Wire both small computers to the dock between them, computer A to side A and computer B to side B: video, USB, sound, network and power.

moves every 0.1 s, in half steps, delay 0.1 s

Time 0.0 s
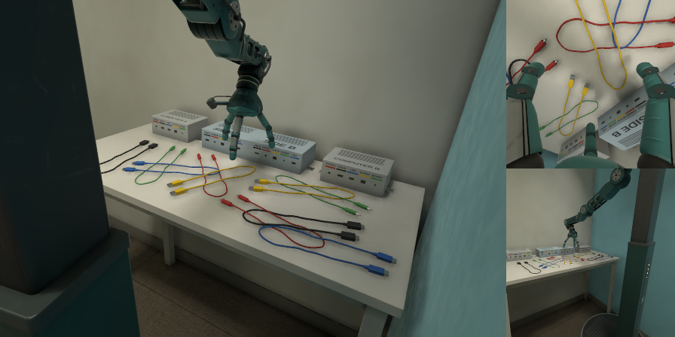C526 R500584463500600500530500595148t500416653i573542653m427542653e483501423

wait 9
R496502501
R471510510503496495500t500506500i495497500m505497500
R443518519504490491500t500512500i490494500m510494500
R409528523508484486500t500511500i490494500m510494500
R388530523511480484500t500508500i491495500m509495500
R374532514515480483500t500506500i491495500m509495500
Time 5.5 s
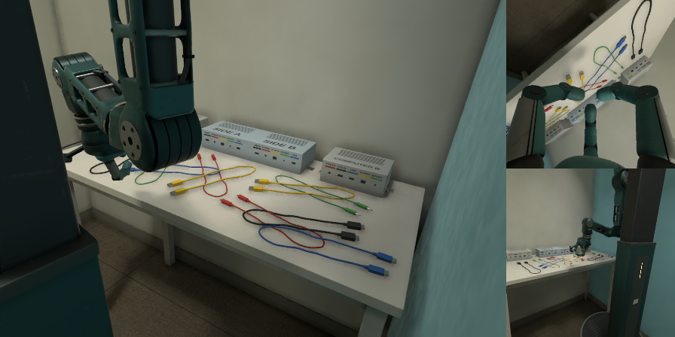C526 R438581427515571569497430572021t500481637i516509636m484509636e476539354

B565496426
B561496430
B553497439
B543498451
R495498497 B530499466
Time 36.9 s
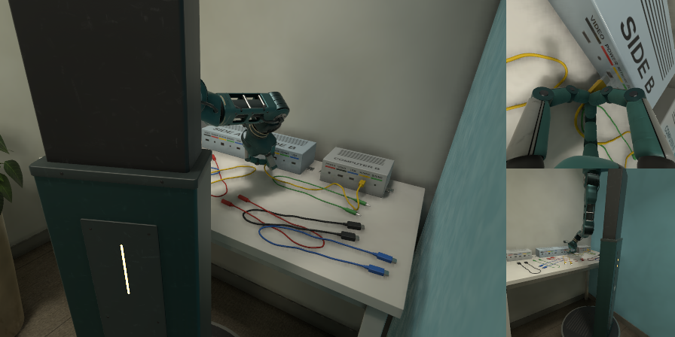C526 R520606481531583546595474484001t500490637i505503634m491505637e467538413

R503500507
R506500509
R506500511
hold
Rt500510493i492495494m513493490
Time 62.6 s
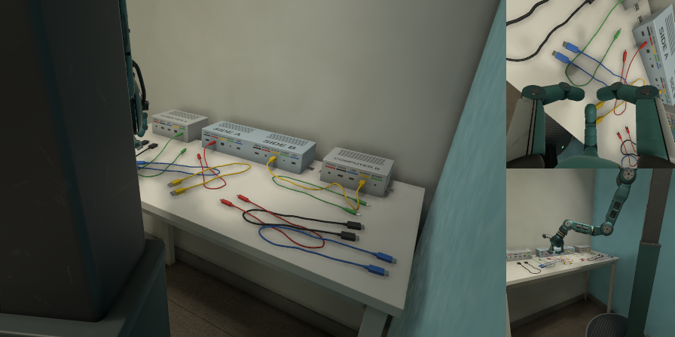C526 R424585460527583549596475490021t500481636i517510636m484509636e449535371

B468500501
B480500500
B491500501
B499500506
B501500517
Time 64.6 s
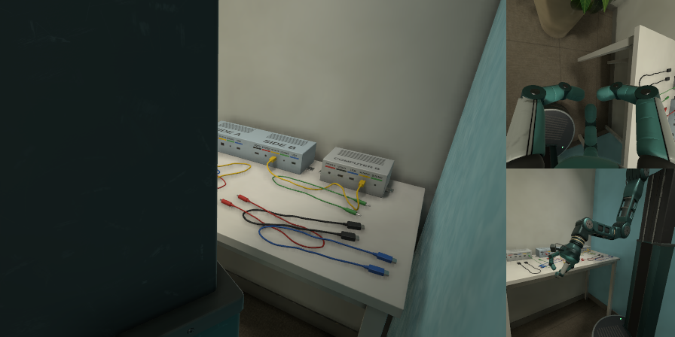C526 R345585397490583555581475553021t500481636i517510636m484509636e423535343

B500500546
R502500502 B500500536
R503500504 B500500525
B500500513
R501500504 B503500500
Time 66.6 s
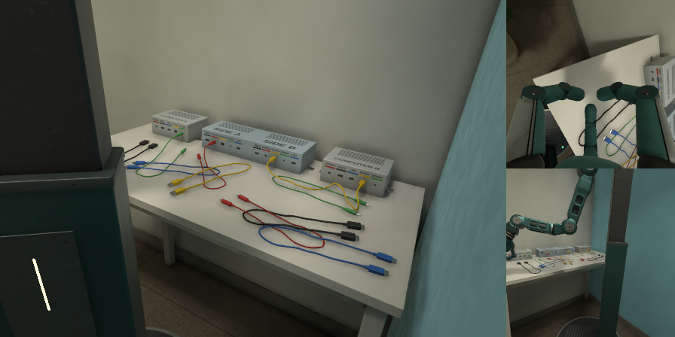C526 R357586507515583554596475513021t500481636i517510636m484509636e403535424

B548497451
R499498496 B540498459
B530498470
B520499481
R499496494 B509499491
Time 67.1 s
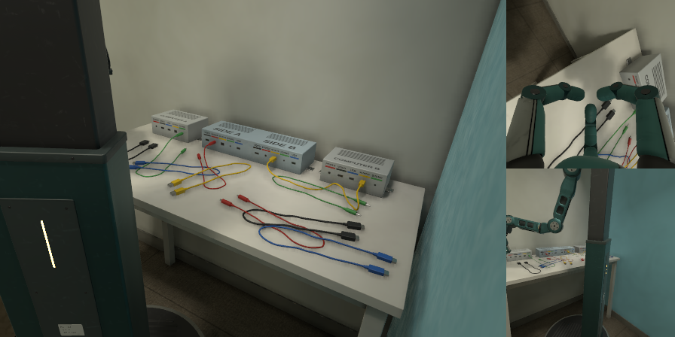C526 R372586533521583551597475501021t500481636i517510636m484509636e406535443

hold
hold
hold
hold
hold
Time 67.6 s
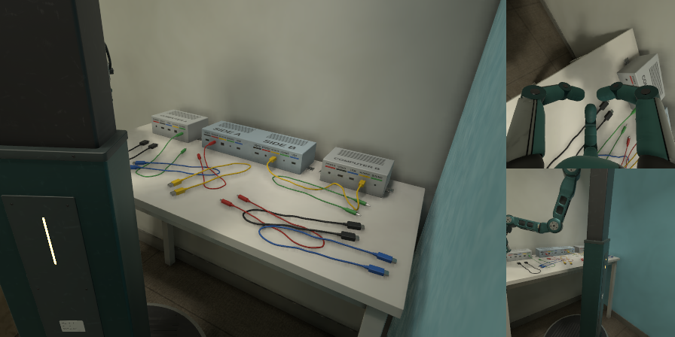C526 R372585533522583551597475500021t500481636i517510636m484509636e406535445

hold
hold
hold
B500500500
R500492500e500492500
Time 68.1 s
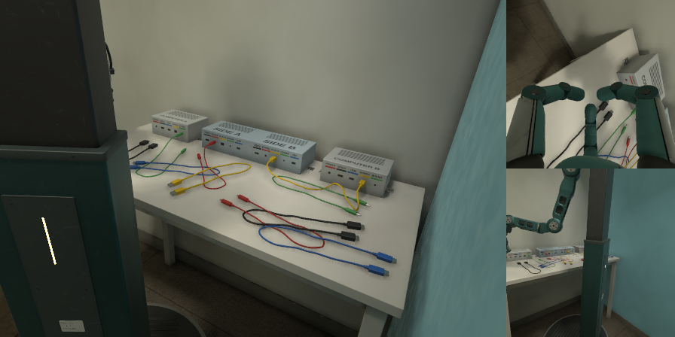C526 R372585534522583551597475500021t500481636i517510636m484509636e406535445

R500478502e500478500
R500466502e500464500
R500464500e500462500
R500474498e500472500
hold
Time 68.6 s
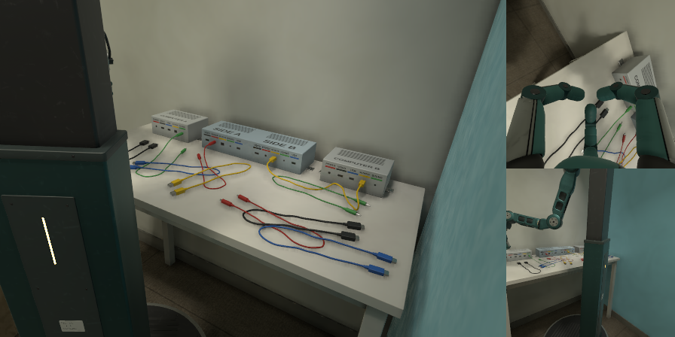C526 R372578534522583551597475500021t500481636i517510636m484509636e406528445

hold
hold
hold
hold
R522514496
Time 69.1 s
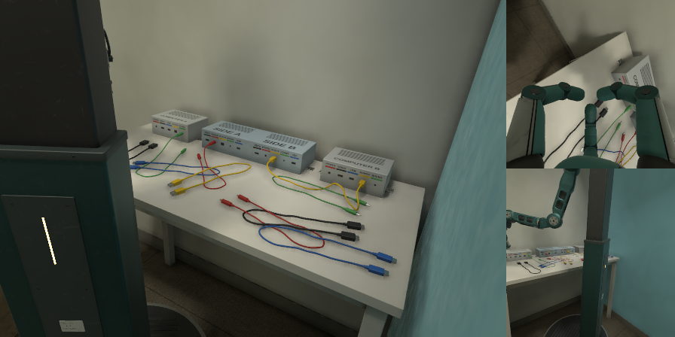C526 R372578534522583551597475500021t500481636i517510636m484509636e406528445

R545532491496498501500
R571548487491496504500
R583556486483494505500
R591562485479490506500
R587562486477490506500
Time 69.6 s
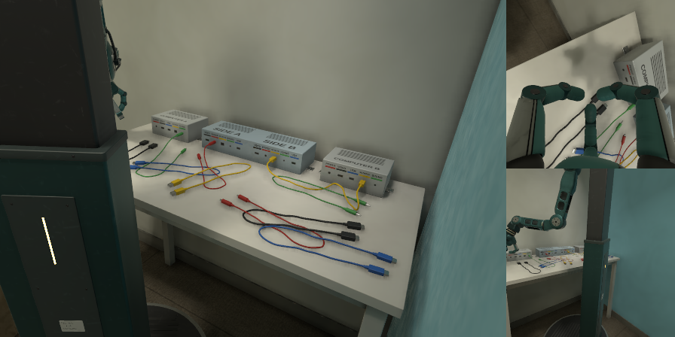C526 R387589531518588545597477505021t500481636i517510636m484509636e411529442

R577556486481492506500
R563548490484494503500
R545538491
R529526494
R516514497
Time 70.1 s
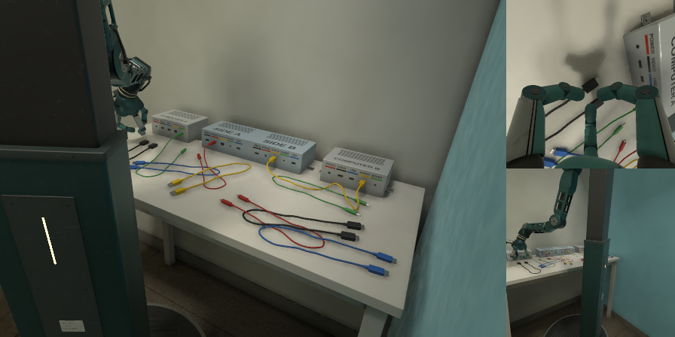C526 R403601527512593534597482514021t500481636i517510636m484509636e416528446

R504504499
hold
hold
R500522500
R500542500
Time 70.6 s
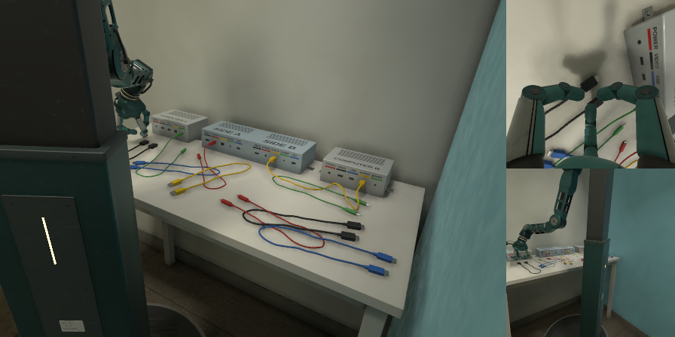C526 R404603527512593534597482514021t500481636i517510636m484509636e416528446

R500548500
R500540500
R500530498
R500518500t500503500i498499500m502499500
R500510500t500502499i498499499m501499499
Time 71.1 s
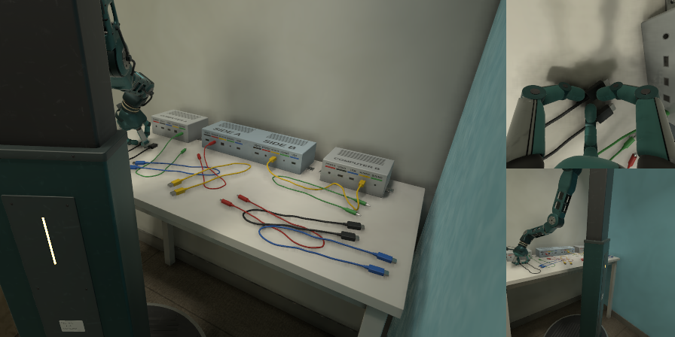C526 R405613527513593534597482513021t500481636i516510636m484509636e416527450

Rt500504497i494497496m506497496
R500504498t500507495i490494493m510494493
Rt500509495i488493492m512493492
Rt500505498i495497498m506497497
Rt500502500i502501503m502499500
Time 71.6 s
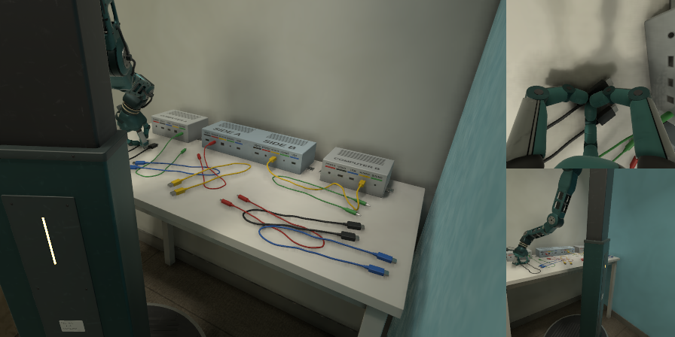C526 R404614527513593534597482514004t500487634i506503629m490506633e416527451

Ri503502503m503498499
Rt500504499i500500502m504498499
Rt500505498i498499500m505497497
R500496500t500506497i497498499m506497496
R500492500t500507496i495497498m508495495
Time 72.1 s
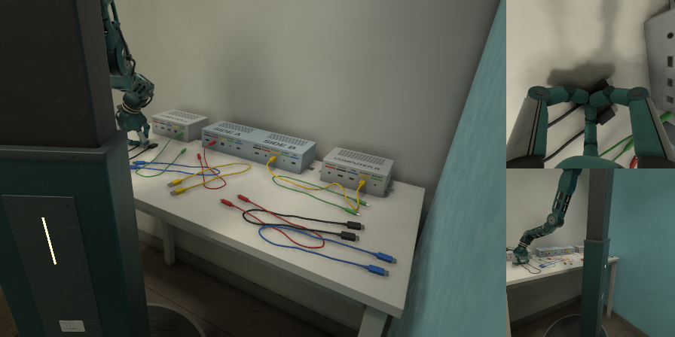C526 R404614527512593534597482514004t500488635i506504631m491505634e416527451

R500484500t500507496
R500470500t500508496m509495495
R500456500t500508495i495497497m510494494
R500456500t500509494
R500468498
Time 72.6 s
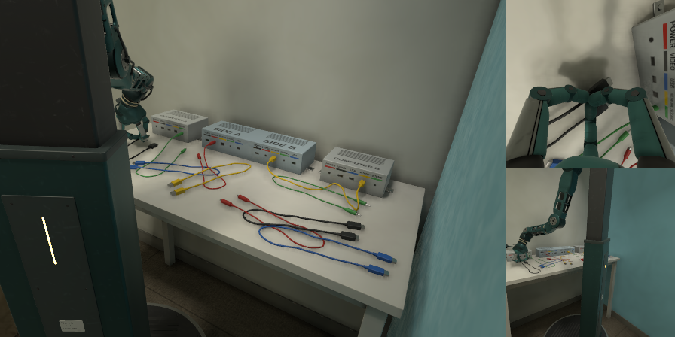C526 R404607527512593534597482514002t500489636i505503632m491505635e416528448

R500482500i494497496m511494493
hold
hold
hold
R501480506
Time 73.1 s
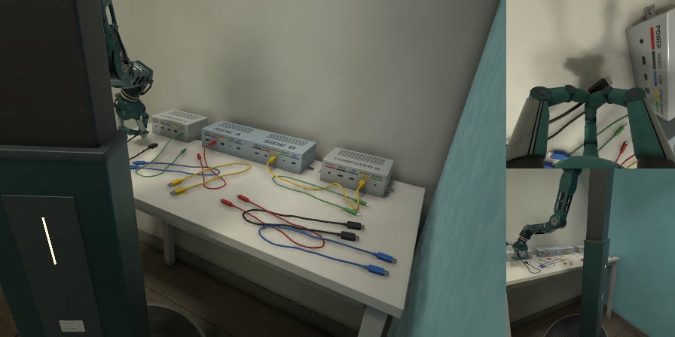C526 R404603527512593534597482514002t500489637i505503633m491505636e416528446

R503466516500502498500
R508484533503512493500
R513514548506524491500
R518534552506524491500
R521534547505518493500t500511492i492496494m513493490
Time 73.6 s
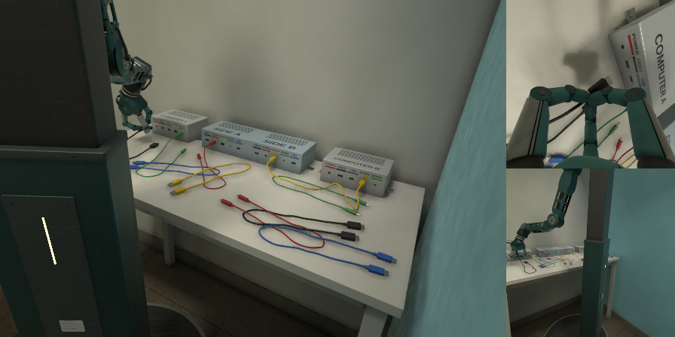C526 R407602534520592534597477502002t500489637i505503633m491505636e415527451

R519522535503510495500t500512492i491495493m514492490
R515508526
R508502513m514492489
Rt500511492
hold
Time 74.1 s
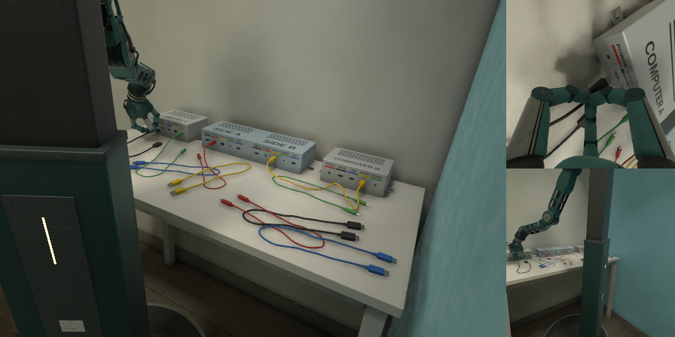C526 R411606541525590534597475496001t500490637i505503633m491505637e415523460

hold
R500500500
hold
hold
hold
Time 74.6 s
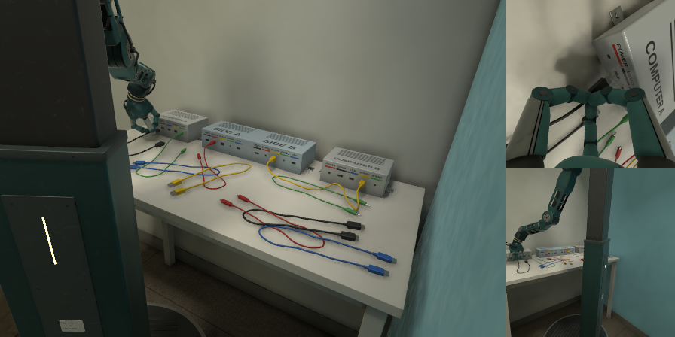C526 R411606541525590534597475496001t500490637i505503634m491505637e415523460

hold
hold
R501500506506502497500
R504500509511504494500
R504500511511504496500
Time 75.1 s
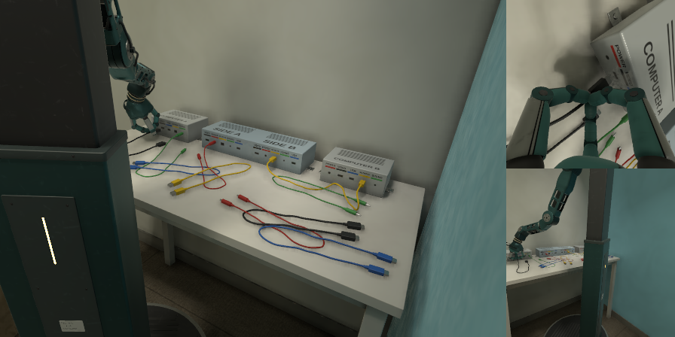C526 R411606542527589536596473495001t500490637i505503634m491505637e415523460

R504498511507504497500
R506498509
R505500507
R506500509
R507500513
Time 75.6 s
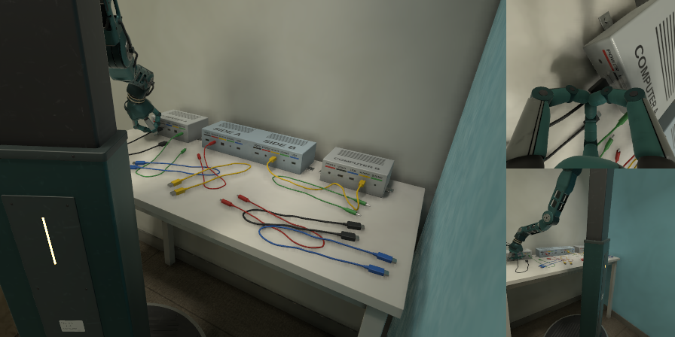C526 R412606544529587539595472491001t500490637i505503633m491505637e415523460

Rm515492488
hold
hold
R509496515502498502500t500501500i499499503m501500500
R512496520504498501500
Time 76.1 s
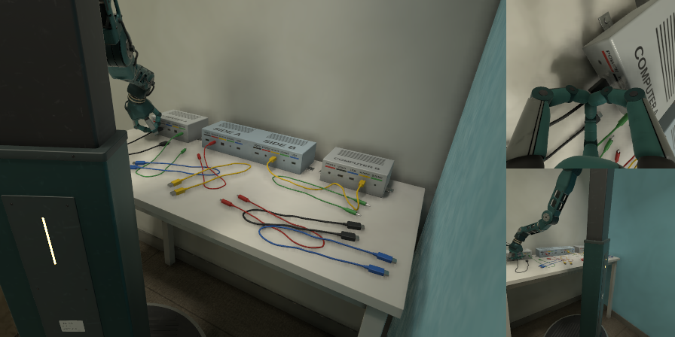C526 R412606545529587539596472492001t500490637i505503633m491505637e415523461

R515494524i498499503
R515494528504500501500i497498502
R518492533t500503498
R521490537506500499500t500506495i498499498m505497496
Rt500514490i492495491m513493490
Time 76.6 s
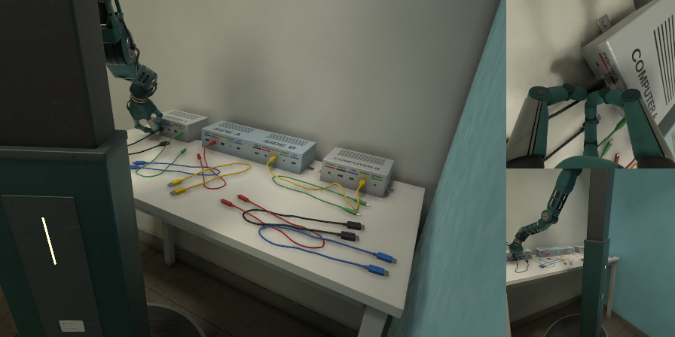C526 R413606546527587540596473493004t500484640i502501636m490506638e416522463

Rt500521484i486492484m519489482
R513494516t500523483i483490482m522488480
R505496505
R500498502t500519485m521488482
R498500498
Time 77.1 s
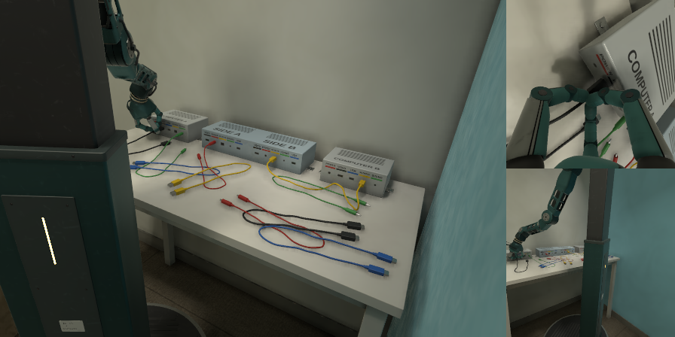C526 R413606546528586542596473492000t500489638i501501634m491505635e416522462

R498500498t500518485
R498500498500500500500
R498500498t500516487i486492486m519489486
Rt500514490i489494490m515491490
hold
Rt500509492i495497494m510494493
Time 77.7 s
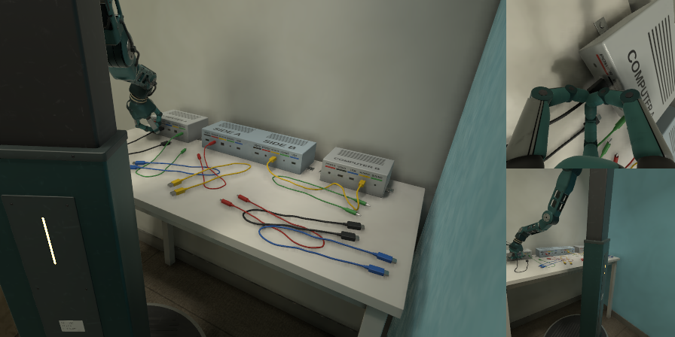C526 R413605546528586542596473492000t500489638i501501634m491505635e416523461

Rt500501495i506503499m501499498
Rt500495498i513508502m495503501
R500500500t500494499i513507502m494503502
hold
hold
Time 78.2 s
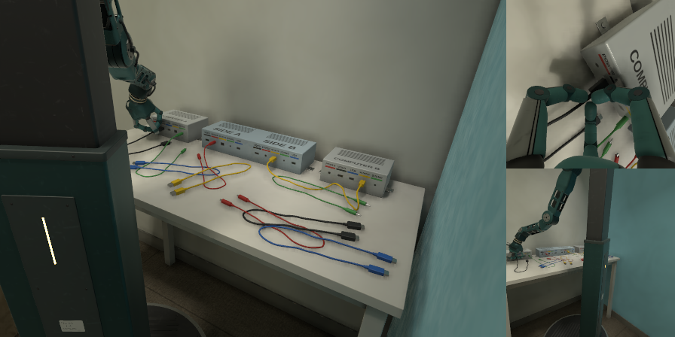C526 R413606546528586542596473492012t500485636i511506636m488507636e415523461

hold
hold
R497496493
R493490485t500498500i503501501m498501500
R487476476
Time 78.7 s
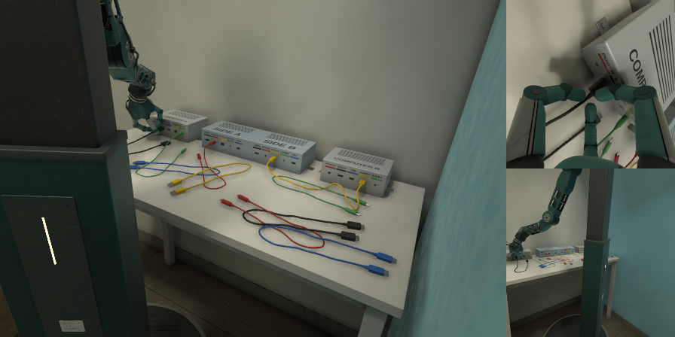C526 R412605545528586542596473492018t500483636i515509636m485509637e415523460

R489460472i501501500
R510460468500498500500
R536468463498494500500
R568480451496482501500
R588486437494468503500
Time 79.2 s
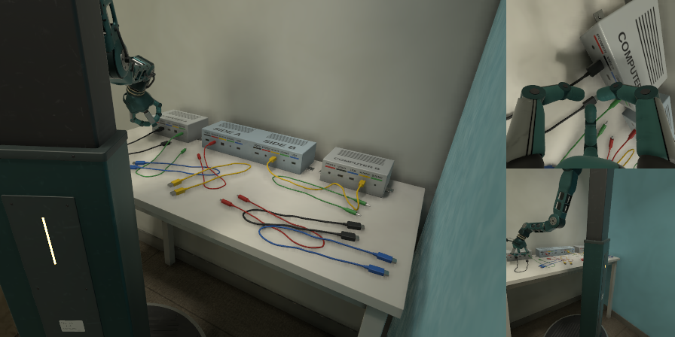C526 R418596535525587542596473498021t500481636i516509636m483510637e418528446

R598494428493456503500
R598498428493450503500
R597500431491446504500
R597502431490444502500
R597506433490446500500
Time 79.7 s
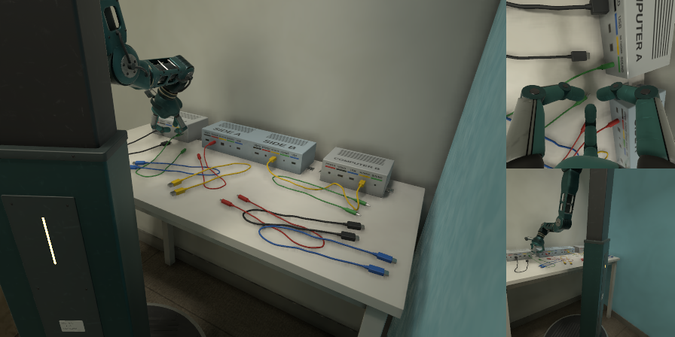C526 R439595518505590544590477537021t500481636i516509636m483510637e424529440

R595512431490452500500
R584520439490462500500
R568528451492472500500
R547528467496484499500
R528524478
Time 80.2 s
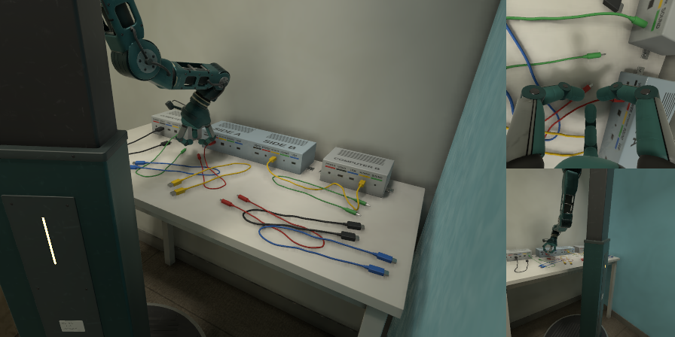C526 R459600503490592537572481567021t500481636i516509636m483510637e435527445

R514514489
hold
hold
hold
R494518499
R487534498498498498500
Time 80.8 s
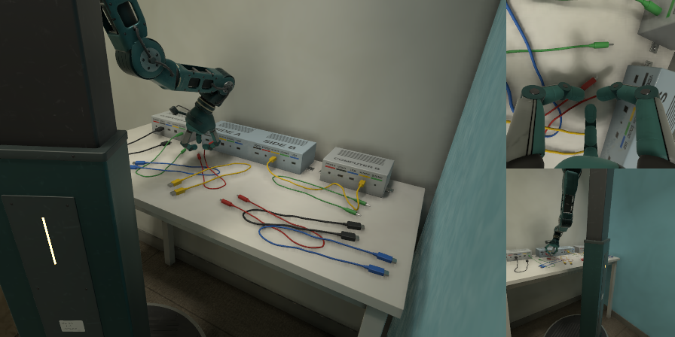C526 R462602501490593536571481567021t500481636i516509636m483510637e437526446

R487540498
R492536500
R496530499
R498522498
R504514501
